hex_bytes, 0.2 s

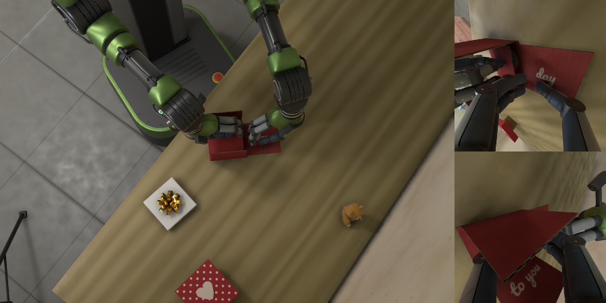R 27 1239 376, 74 67 7, 67 -74 7, 19, tips 0 -21 147, 12 15 146, -12 15 147. L 93 1255 360, -55 79 -27, 83 55 -7, 13, tips 0 15 146, 12 -15 146, -12 -15 146. Base. Camera 1281, 1 97 25, 100 -1 0

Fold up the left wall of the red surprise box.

8028806C081976D760D678008227F6800800800800800800800800800800800800D10800800800800800800800800800800800800
